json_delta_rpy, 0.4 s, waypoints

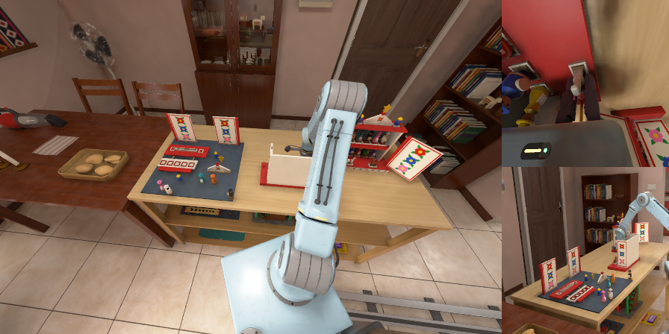R 487 -291 47, 0 -1 -100, 90 -44 1, 12. Base. Head -19 49. Camera 13 160 710, 62 -21 -76, -32 -95 0

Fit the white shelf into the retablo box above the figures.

{"arm": {"position": {"x": 0.2, "y": -0.2, "z": -0.7}, "rotation": {"roll": -0.1, "pitch": -0.1, "yaw": 0.0}, "grip": 0.37}, "base": {"forward": 0.3, "left": 0.4, "turn_left": 0.0}}
